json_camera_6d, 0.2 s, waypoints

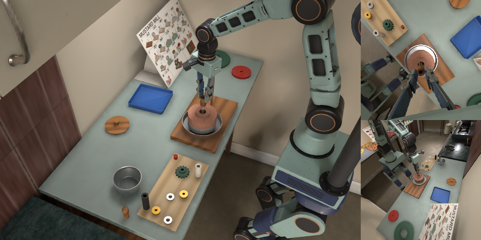R 92 -98 1311, 0 70 72, -68 -52 51, 23. Base. Camera 1070, 0 -70 -72
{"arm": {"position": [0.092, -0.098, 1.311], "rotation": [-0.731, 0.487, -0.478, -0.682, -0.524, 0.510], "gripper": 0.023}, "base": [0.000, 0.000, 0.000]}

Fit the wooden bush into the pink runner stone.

{"arm": {"position": [0.092, -0.077, 1.332], "rotation": [-0.731, 0.489, -0.476, -0.682, -0.527, 0.507], "gripper": 0.001}, "base": [0.000, 0.001, 0.000]}
